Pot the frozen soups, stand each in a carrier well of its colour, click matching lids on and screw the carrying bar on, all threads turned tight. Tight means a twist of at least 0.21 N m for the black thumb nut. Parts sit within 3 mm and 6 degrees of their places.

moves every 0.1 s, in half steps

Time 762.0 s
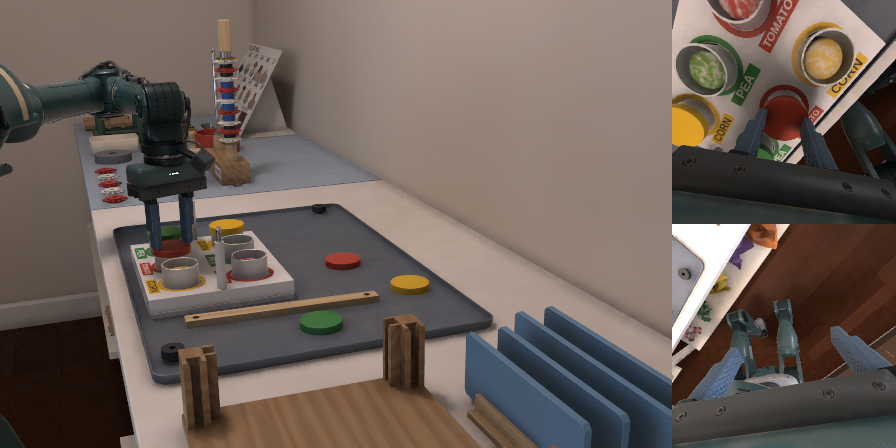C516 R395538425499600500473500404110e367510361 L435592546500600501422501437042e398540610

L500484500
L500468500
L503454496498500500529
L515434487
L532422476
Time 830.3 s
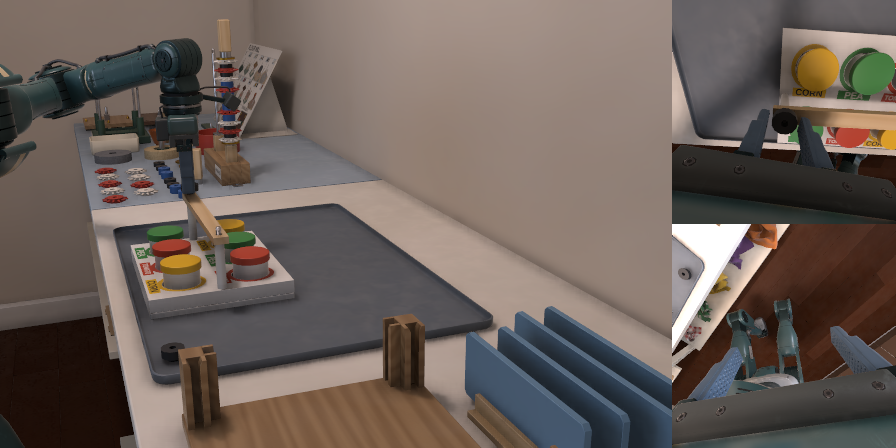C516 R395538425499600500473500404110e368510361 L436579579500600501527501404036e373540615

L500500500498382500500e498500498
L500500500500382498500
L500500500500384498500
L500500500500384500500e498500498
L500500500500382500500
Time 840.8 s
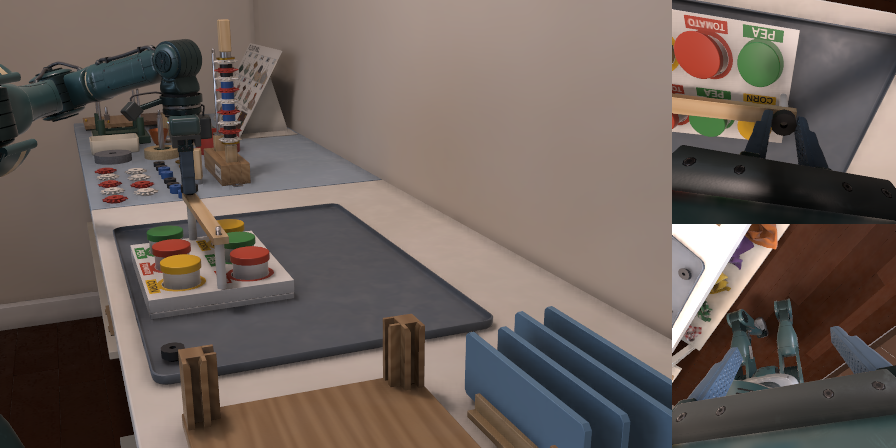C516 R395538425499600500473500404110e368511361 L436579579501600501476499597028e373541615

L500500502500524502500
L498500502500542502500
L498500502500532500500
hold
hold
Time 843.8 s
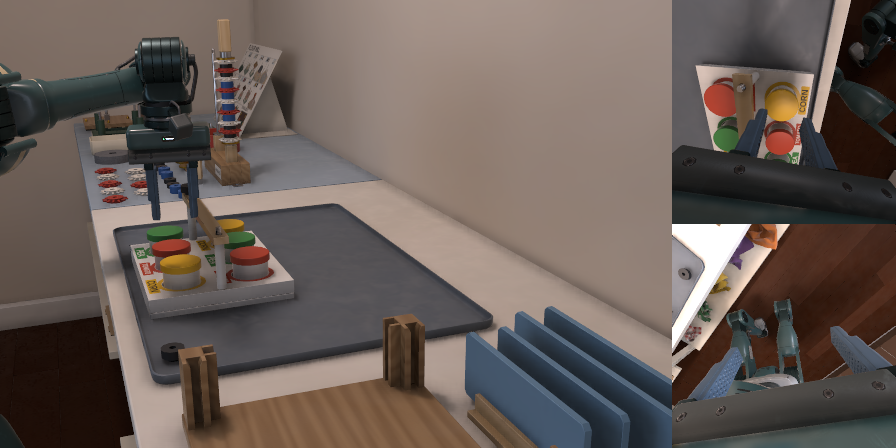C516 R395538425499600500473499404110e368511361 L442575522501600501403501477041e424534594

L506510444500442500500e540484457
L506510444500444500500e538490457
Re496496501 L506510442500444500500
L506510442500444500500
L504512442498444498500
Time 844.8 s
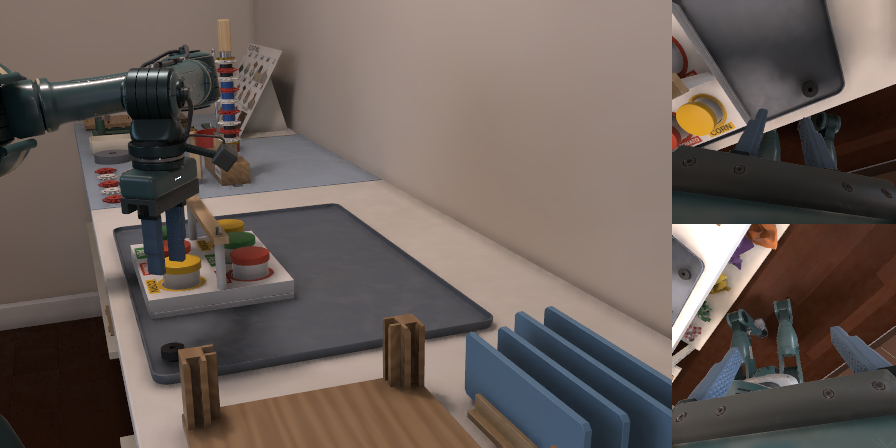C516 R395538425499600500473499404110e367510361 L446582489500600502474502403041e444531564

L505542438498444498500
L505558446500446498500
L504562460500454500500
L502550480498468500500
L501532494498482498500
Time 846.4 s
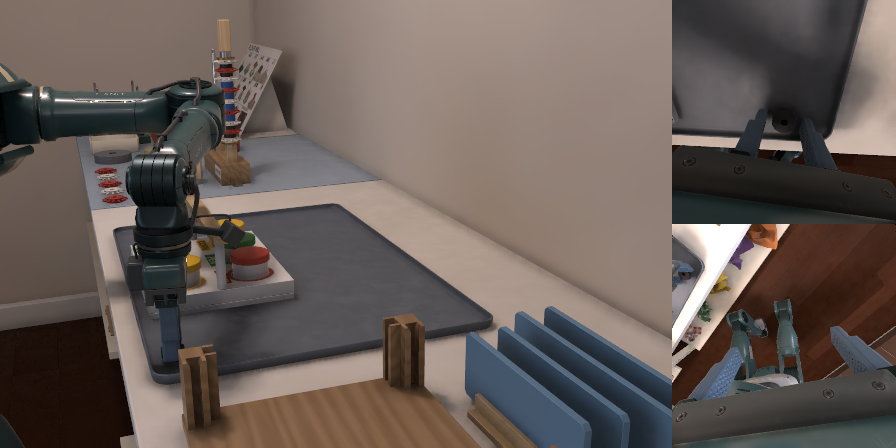C516 R395538425499600500473499404110e367510361 L448606479500600501516501401041e447541552

L500512500
hold
hold
L500500500500500500478
hold
hold
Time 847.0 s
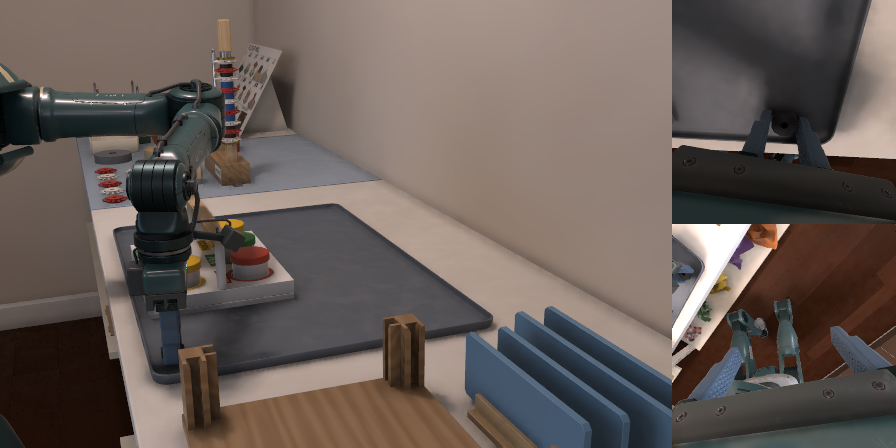C516 R395538425499600500473500404110e367510361 L447607479500600501516501401029e447542552

hold
hold
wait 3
L502482502500498500500
L503460507500494500500
L505436524500478500500
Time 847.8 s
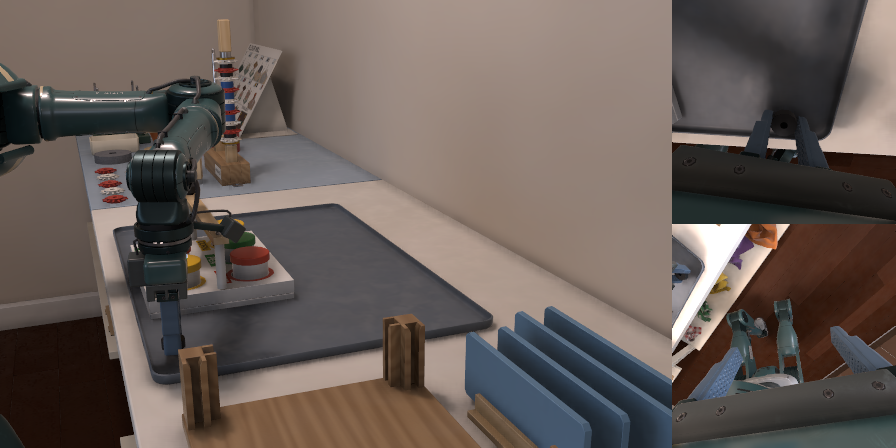C516 R395538425499600500473500404110e367510361 L448602480500600501518501402029e447540553

L508424540500462500500
L513426556500450500500e483458554
L515438566502446500500
L514448570502446500500
L514452570500444500500
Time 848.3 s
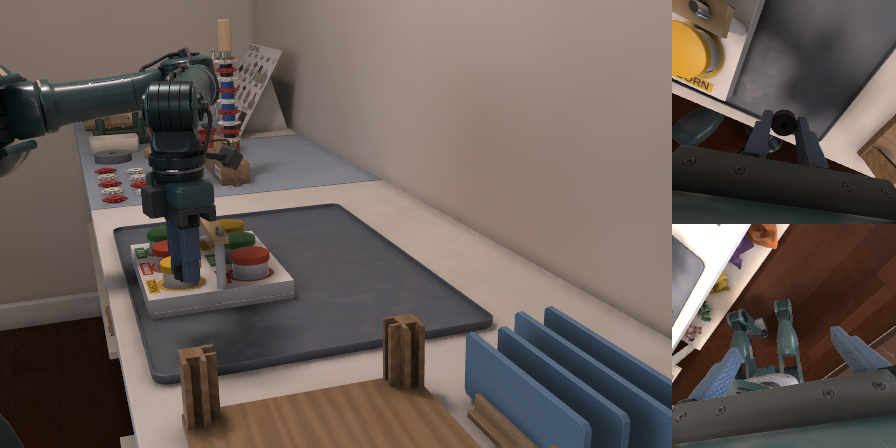C516 R395538425499600500473500404110e367510361 L451584495500600501559501420029e442532568

L516454573500444500500
L517454575502446500500
L516456579502450500500
L515462575502456500500
L513478558500470498500
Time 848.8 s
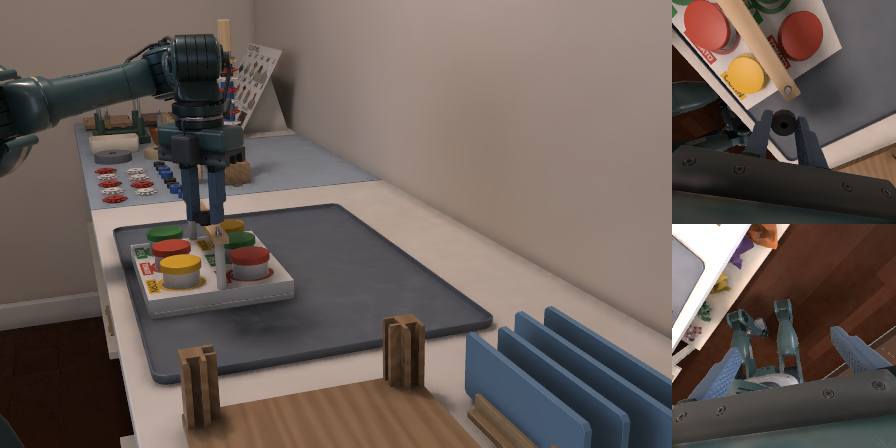C516 R395538425499600500473500404110e367510361 L455572516500600501591501458029e432529585

L509494537500484498500
L503500517502494500500
hold
L500502498
hold
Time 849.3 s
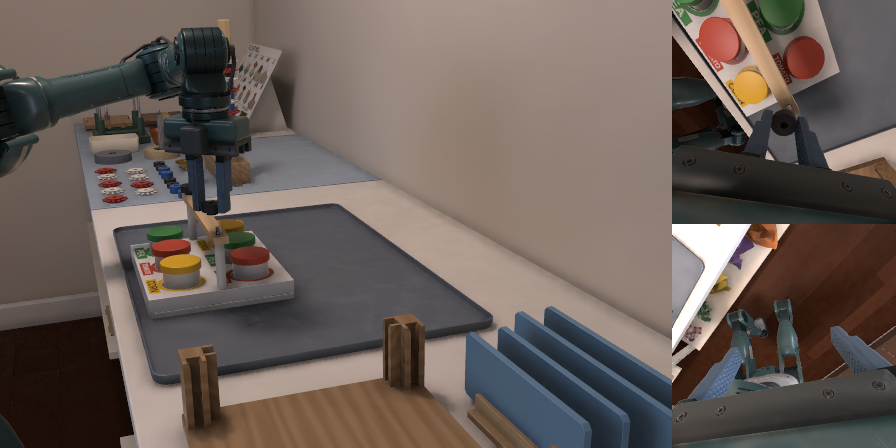C516 R395538425499600500473500404110e367510361 L455572520500600501593500464029e429529588

hold
hold
L506502501
L512506502
L510516502e500500502
L504524501e497500505
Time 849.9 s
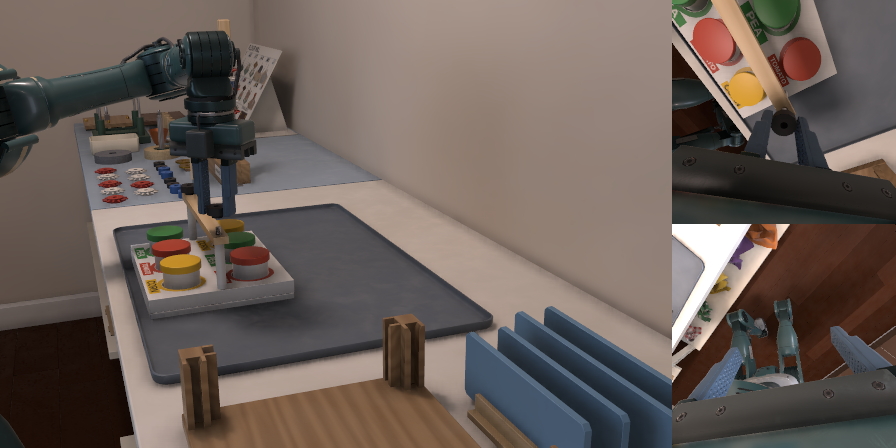C516 R395538425499600500473499404110e367510361 L457573521500600501593501464029e429530588

L500522500
L500516500
L500512502
L500512502
L500510500
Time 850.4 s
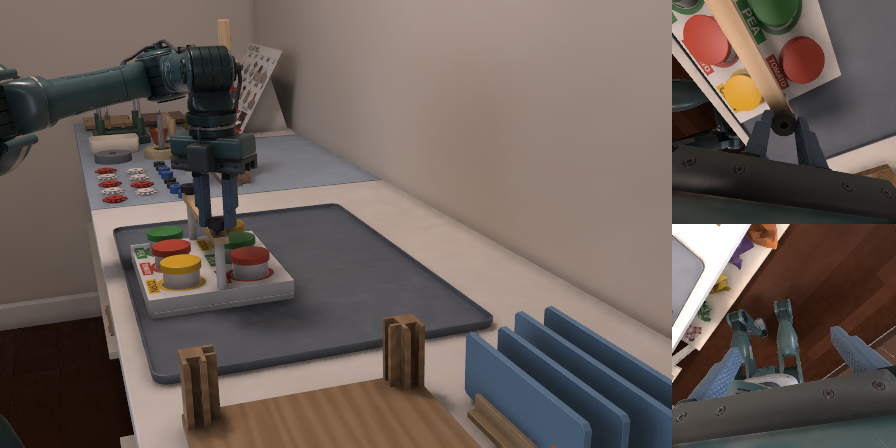C516 R395538425499600500473500404110e367510361 L457578521500600501593501464029e429531588

L500506500
hold
hold
L502506500498548500500
L502506500498598500500
L502506500500618500500
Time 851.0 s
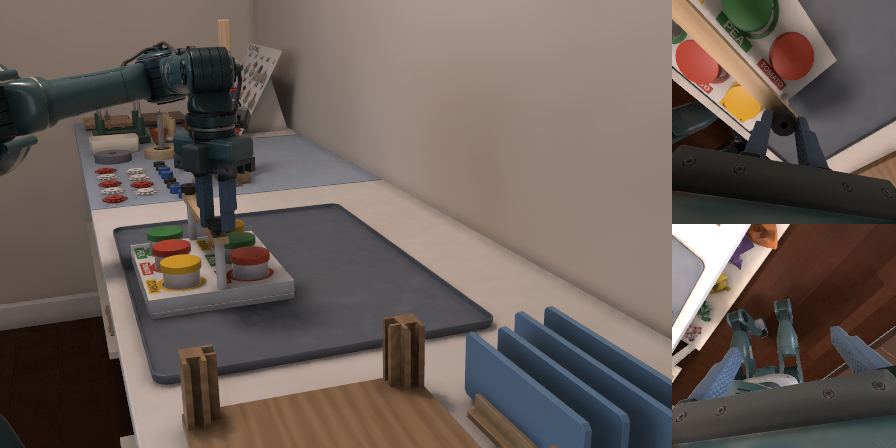C516 R395538425499600500473500404110e367510361 L457578521500600501575500434029e429532589

L502506500500618500500e500502500
L502506500500618500500
L502506500500618500500
L502506500500618502500
L502506500500618502500e500500500
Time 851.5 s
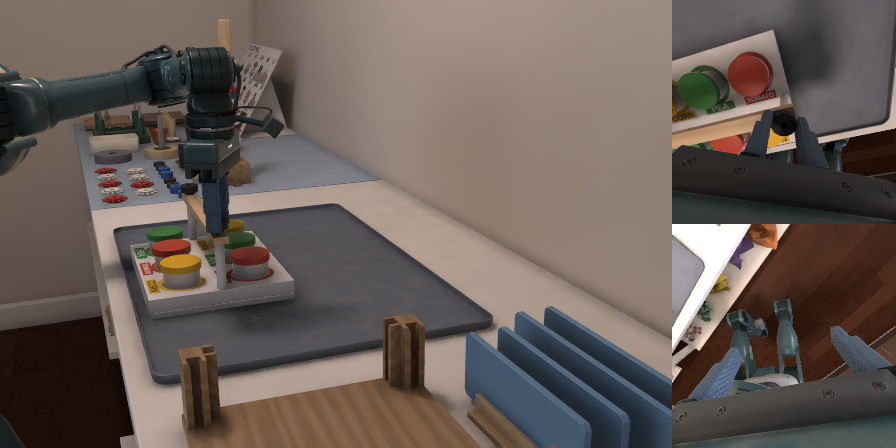C516 R395538425499600500473500404110e367510361 L457578521500600501474501403029e429533588

L502506500500618502500
L502506500500618500500
L502506500500618500500
L502506500500618502500
L502506500500620502500e500504502
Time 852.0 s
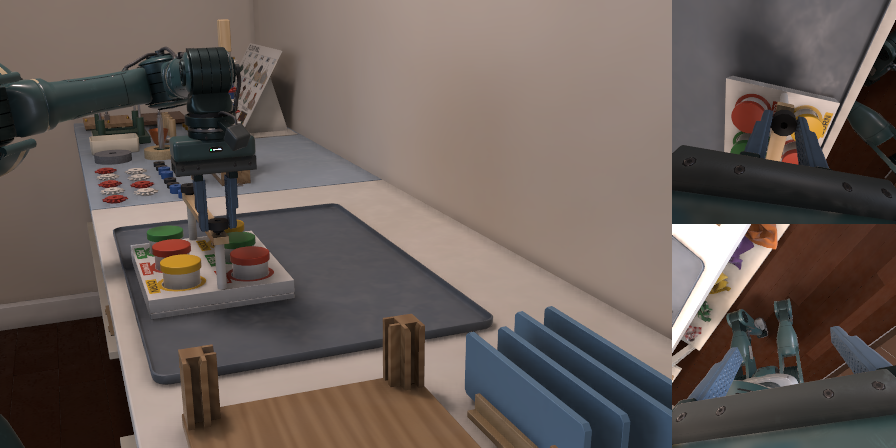C516 R395538425499600500473500404110e367510361 L457578521500600501402501479029e429534588

L502506498500620502500
L502506498500618502500
L502506498498620502500e500500498
L502506498498620502500
L502506500500618500500
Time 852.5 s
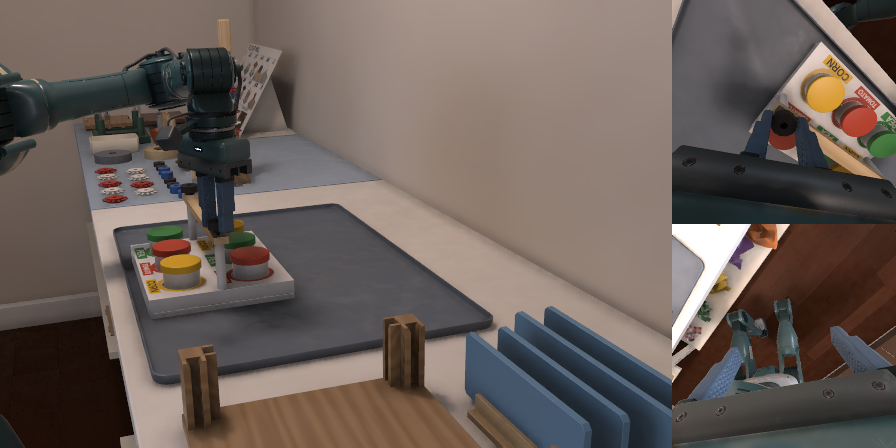C516 R395538425499600500473500404110e367510361 L457578521500600501438499579028e429534588

L500506498500616500500
L500506498500618500500e500500500
L500506498500618502500
L500506498500618502500
L500506500498618502500
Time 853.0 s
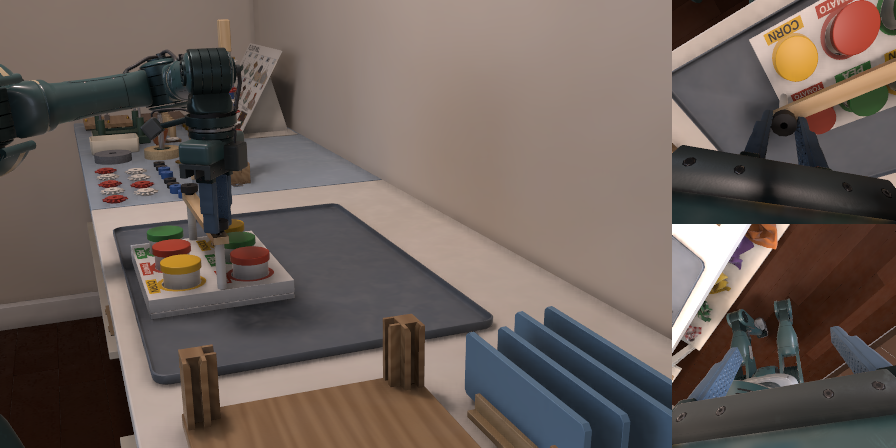C516 R395538425499600500473500404110e367510361 L457578521500600501542499591028e430535588

L500506500498610502500
L500506500500570500500
L500506498500526500500
hold
hold
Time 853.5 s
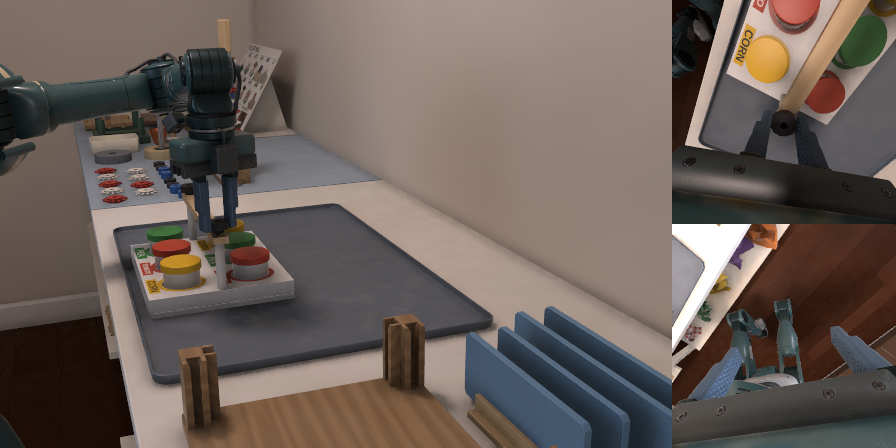C516 R395538425499600500473500404110e367510361 L457578521501600501582499557028e430536588

L500506500500500500510
L500506500500500500507
hold
hold
L500498500500492500500e497492504
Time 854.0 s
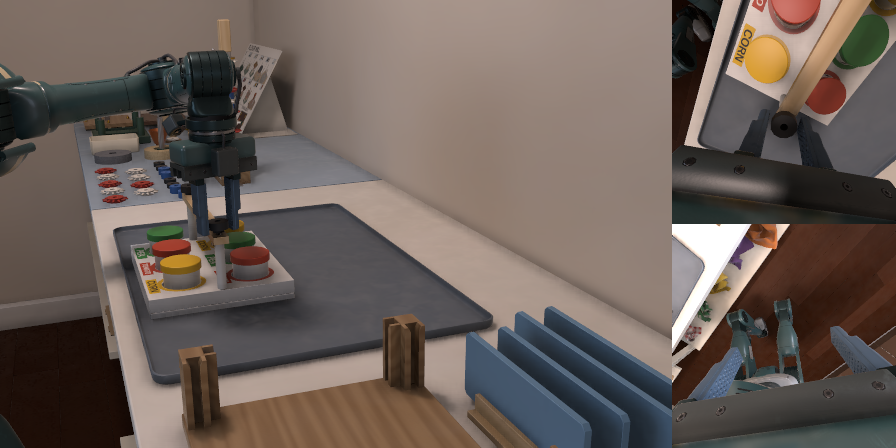C516 R395538425499600500473500404110e367510361 L457579521501600501582499557035e430537588

L500498500500452500500e497490504
L500498500500408500500
L500498500500388500500
L500500500500384500500
L500498500500384500500e500494498
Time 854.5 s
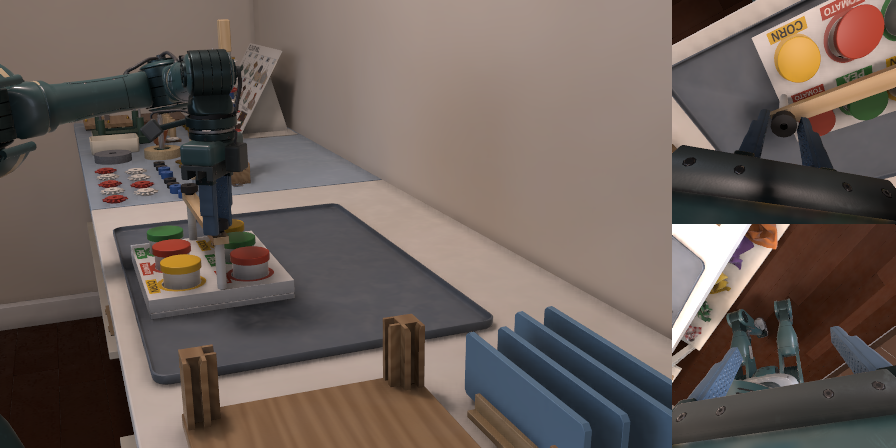C516 R395538425499600500473500404110e367510361 L457579521500600501517499599035e429536588

L500498500500384500500
L502498500500382498500
L500500500502382500500
L500500500502386500500e500490498
L500500500500384500500
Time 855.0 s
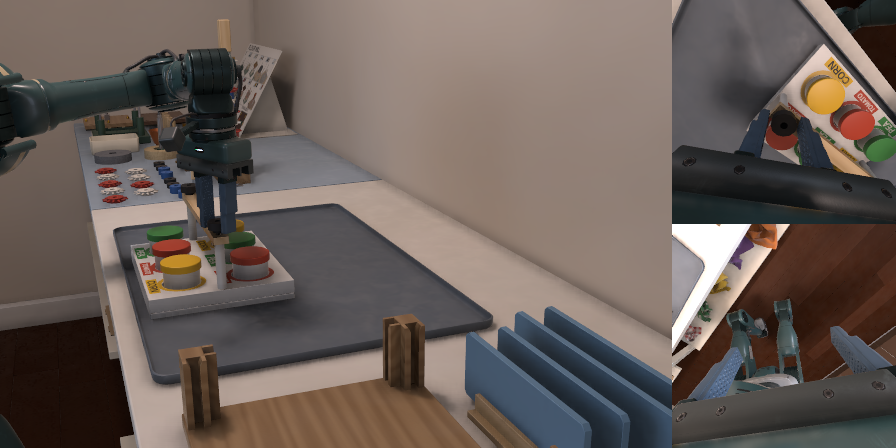C516 R395538425499600500473500404110e367510361 L457578521500600501419499559035e429534588

L500500500500384500500
L500500500500384500500
L500500500502382500500
L500500500502382500500e500494500
L500500500500384498500
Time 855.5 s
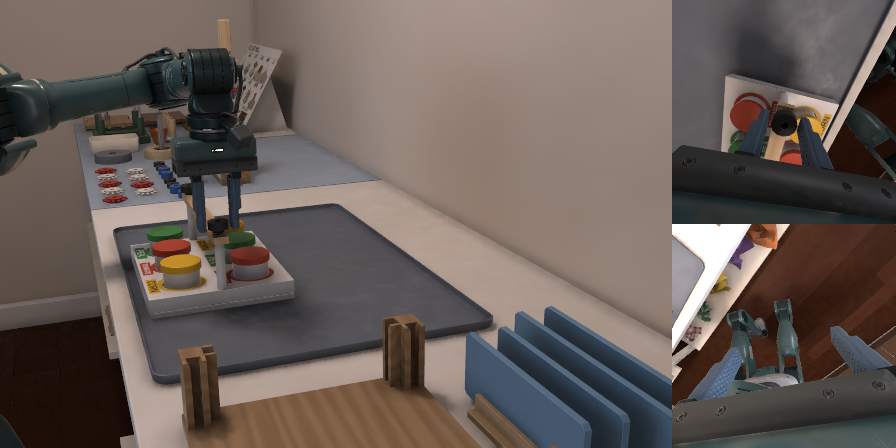C516 R395538425499600500473500404110e367510361 L457578521500600501411500455035e429533588

L500500500500384498500
L500500500500384500500e497494504
L500500500500384500500
L500500500500384500500
L500500500500382500500
